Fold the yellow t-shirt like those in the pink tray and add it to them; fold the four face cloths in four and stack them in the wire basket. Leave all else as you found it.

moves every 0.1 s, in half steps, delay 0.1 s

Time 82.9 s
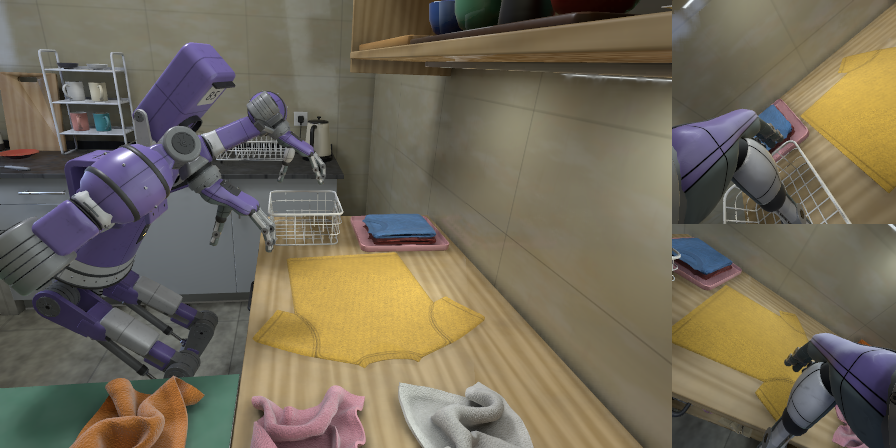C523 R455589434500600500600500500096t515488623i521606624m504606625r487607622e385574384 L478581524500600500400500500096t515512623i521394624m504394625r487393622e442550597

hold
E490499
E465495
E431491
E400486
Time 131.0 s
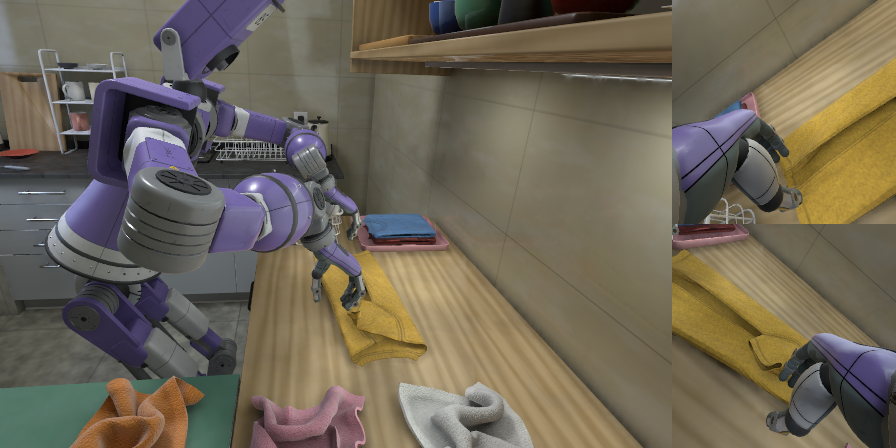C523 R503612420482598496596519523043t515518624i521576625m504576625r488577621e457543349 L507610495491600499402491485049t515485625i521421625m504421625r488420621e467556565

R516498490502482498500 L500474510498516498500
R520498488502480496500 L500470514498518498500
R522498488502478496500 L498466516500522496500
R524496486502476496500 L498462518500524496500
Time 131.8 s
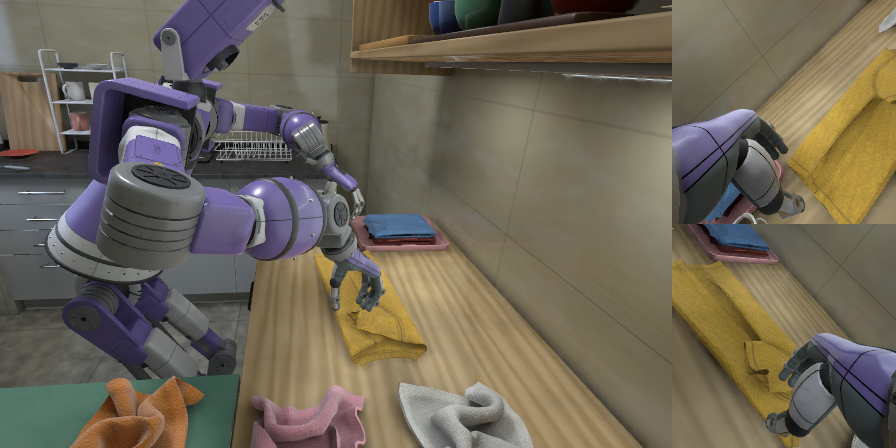C523 R513611414489599494582512556044t515517624i521577625m504577625r488577621e452540347 L507595503496600500402496519057t515489625i521418625m504417625r488417622e456545578

R524500486504468494500 L498470528498530494500
R524500488502470494500 L498476526500528496500
R524500488502468494500 L500480528500528498500
R522500490504468496500 L500484528500530500500
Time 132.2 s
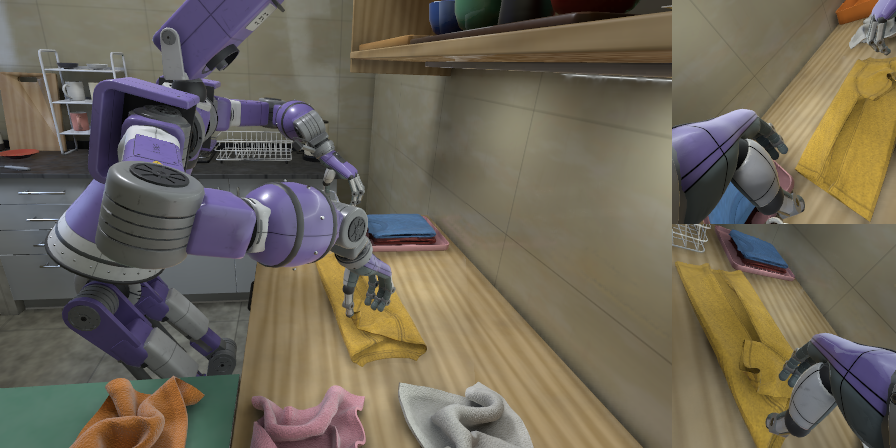C523 R517611411494600495569508572044t515517624i521577625m504577625r488577621e453540347 L507590508500600500407500537057t515489625i521418625m504417625r488417622e449542583

R520500492504470496500 L498486526500530500500
R520500494502470496500 L498486526500528500500
R518502494502468498500 L498486528500528500500
R518504492504468498500 L498488530500528500500
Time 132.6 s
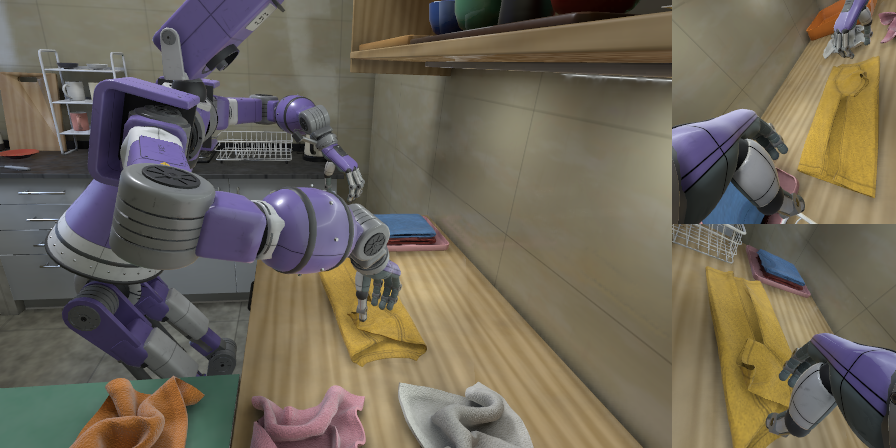C523 R522611410497600496551505586044t515517624i521577625m504577625r488577621e455541348 L507587514500600500417500556057t515489625i521418625m504417625r488417622e442539587

R518506492504468498500e524504512 L498490530500530500500
R518508492504468498500e528502514 L498490530500530500500
R518510494504468500500 L498490532500530500500
R516512496504468500500 L496492534500530500500
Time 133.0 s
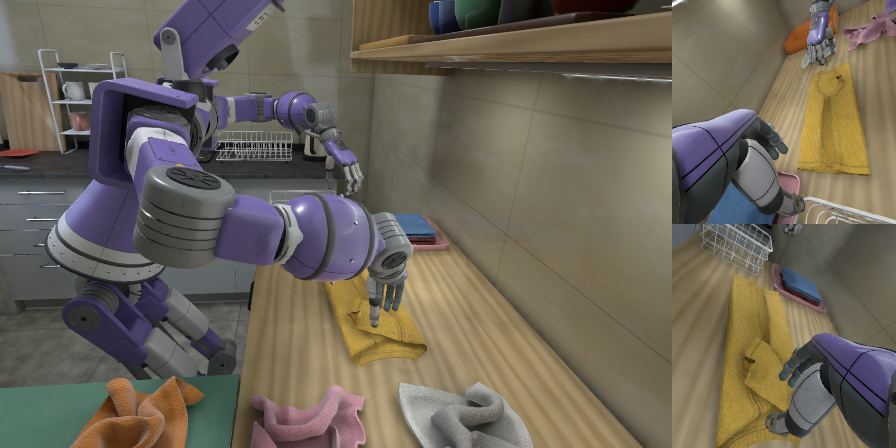C523 R526613408499600499530501595044t515517624i521577625m504577625r488577621e460542350 L506585520500600500431500573057t515489625i521418625m504417625r488417622e437538589

R516512496504470498500 L496492534500530500500
R514514496504470498500 L496492532500530500500
R514516496504470500500 L496494532500528500500
R512516496502472500500 L496496532500524500500
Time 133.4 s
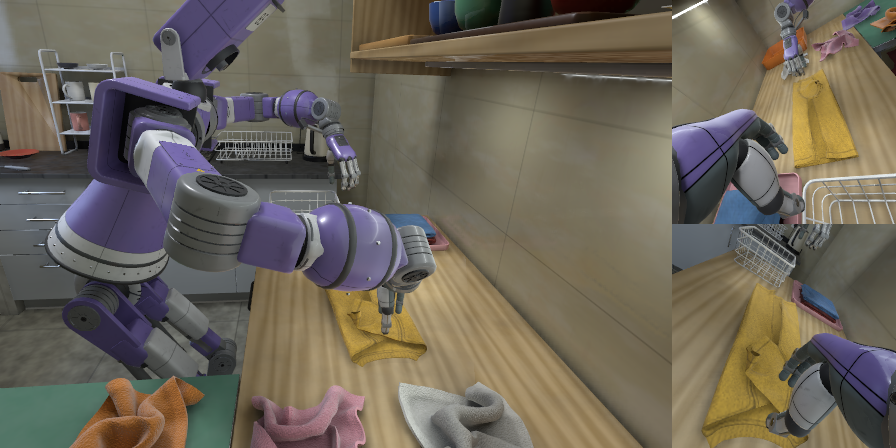C523 R529616407499600502505498600044t515517624i521577625m504577625r488577621e468546355 L505583528500600500451501587057t515489625i521418625m504417625r488417622e433538590

R512514498502476498500 L496498530502522500500
R508512498502478498500 L496498526502520500500e500494500
R506512498502482500500 L496498522500518502500
R506510498502484500500 L498498518500516500500
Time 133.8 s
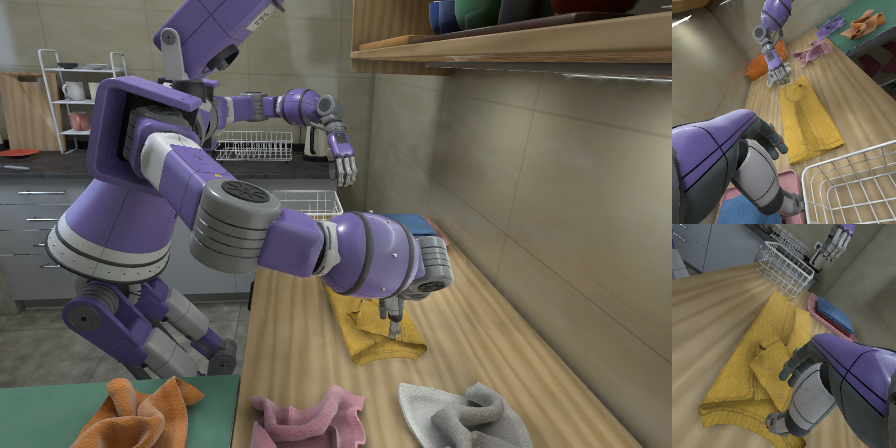C523 R531618407499600504489496599044t515517624i521577625m504577625r488577621e472548359 L504582533500600500463500593057t515489625i521418625m504417625r488417622e433538590

R504508500502488500500 L498502514500512500500
R504506500500490500500 L498500512500508500500
L500500508500504500500
hold
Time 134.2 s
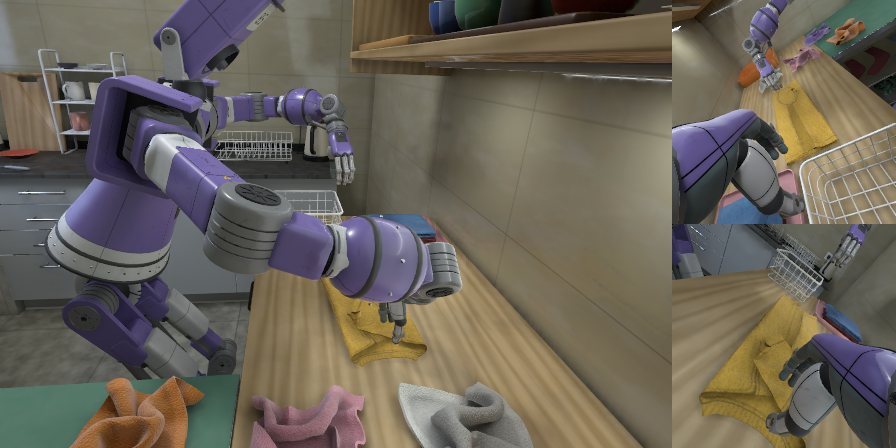C523 R532620407499600505481495598044t515517624i521577625m504577625r488577621e475550361 L504582536500600499471501596057t515489625i521418625m504417625r488417622e433538590

hold
hold
R500506500
R498514502
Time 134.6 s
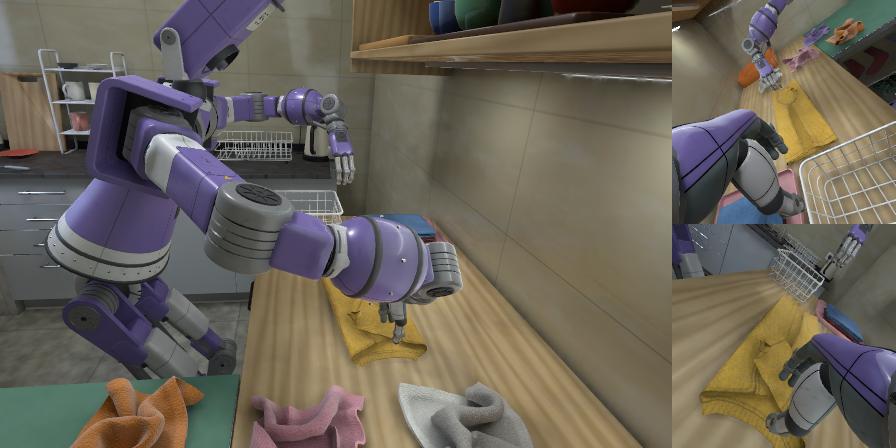C523 R532620407499600505481495598044t515517624i521577625m504577625r488577621e475550362 L504582536500600500471500596057t515489625i521418625m504417625r488417622e433538590

R496522502
R496524502
R498526502
R498526502
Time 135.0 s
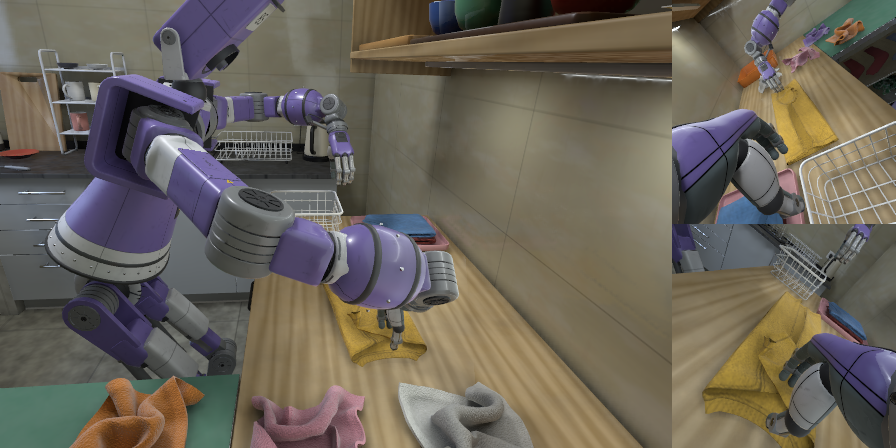C523 R531625407499600505481495598044t515517624i521577625m504577625r488577621e475551362 L504582536500600500471500596057t515489625i521418625m504417625r488417622e433538590

R496522502
R496518502
hold
R500504500i500500501
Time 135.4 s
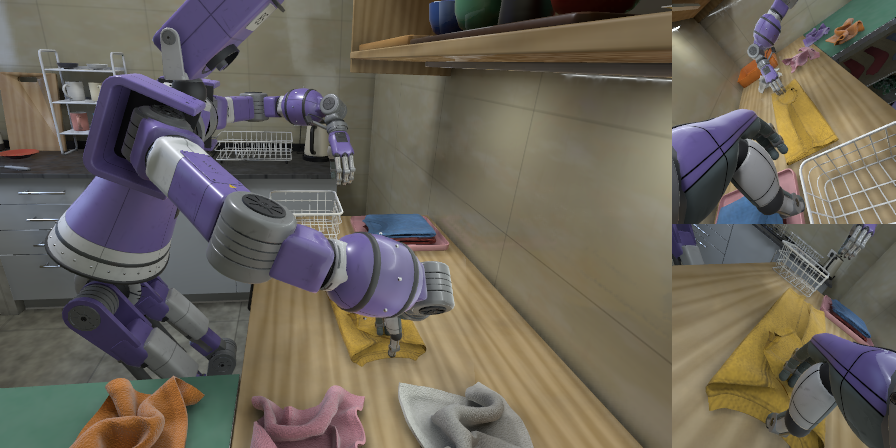C523 R531629408499600505481495598044t515517624i521577625m504576625r488577621e475554363 L504582536500600500471500596057t515489625i521418625m504417625r488417622e433538590

hold
hold
R500504502t500503500i500497500m500498500r500498500
R498504506t500505500i500494500m500496500r500495500
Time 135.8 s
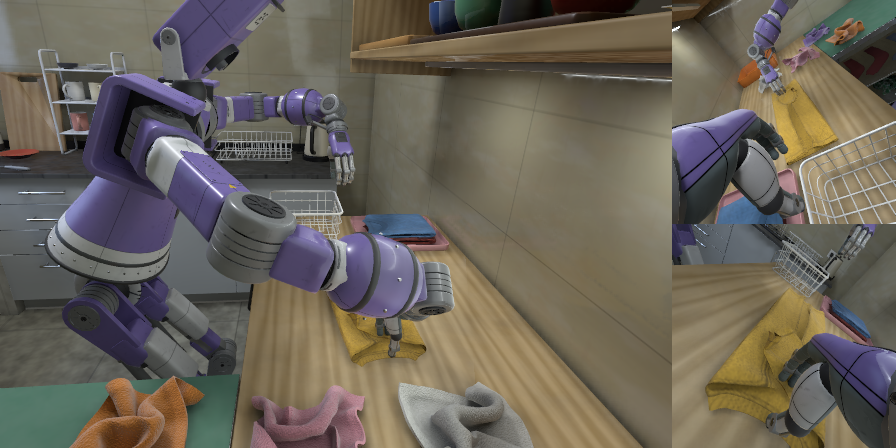C523 R531629408499600505481495598044t515517624i521576626m504576625r488577621e475554363 L504582536500600500471500596057t515489625i521418625m504417625r488417622e433538590

R498504508m500496500
R498504506t500504500i500495500m500496500r500495500
R498504506498500500500t500503500i500494500m500496501r500496500e504492500
R498504506t500503500i500495500m500496501r500496500
